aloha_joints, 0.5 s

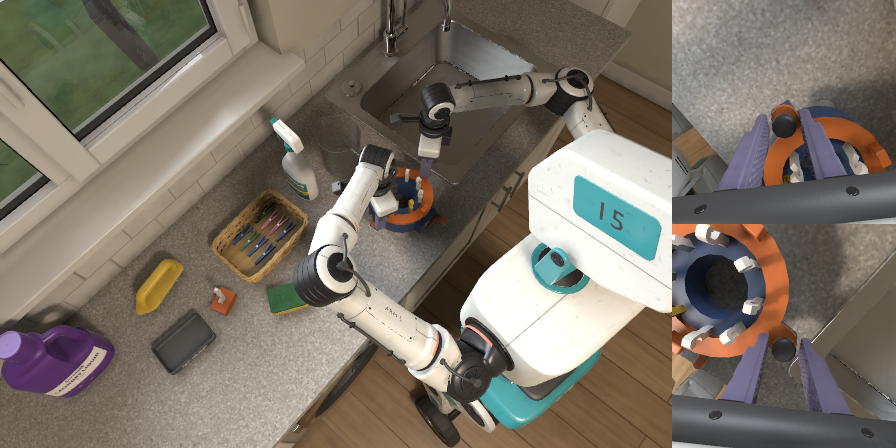R joints 95 23 -83 89 95 -99 -155, 479 -83 110, 0 0 -100, 66 -75 0, 35. L joints 129 23 -126 100 -56 70 135, 443 110 111, 0 0 -100, 97 -25 -1, 35. Torso joints 378. Base. Camera 39 439 1211, 37 -20 -91, -60 -79 -8
[2.249, 0.396, -2.194, 1.742, -0.970, 1.215, 2.352, 0.28, 1.665, 0.409, -1.452, 1.551, 1.656, -1.727, -2.704, 0.28, 0.378, 0.000, 0.000, 0.000]

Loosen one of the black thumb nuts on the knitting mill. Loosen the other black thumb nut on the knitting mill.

[2.136, 0.458, -2.036, 1.744, -1.097, 1.327, 1.378, 0.28, 1.701, 0.412, -1.498, 1.552, 1.687, -1.696, -1.620, 0.28, 0.377, 0.000, 0.000, 0.000]
